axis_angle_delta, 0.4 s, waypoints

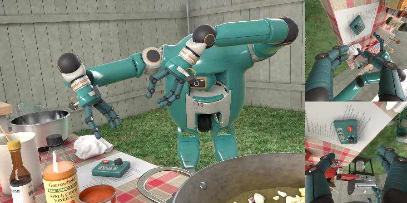R 545 -368 132, 13 43 -89, -97 26 -1, 104, tips 0 -61 145, 12 60 147, -12 60 147. L 532 -204 217, 0 -67 -74, 54 -63 57, 36, tips 0 27 146, 12 -25 147, -12 -26 147. Camera 1466 -149 401, -98 -7 -20, -6 99 -9

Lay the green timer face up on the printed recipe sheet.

done
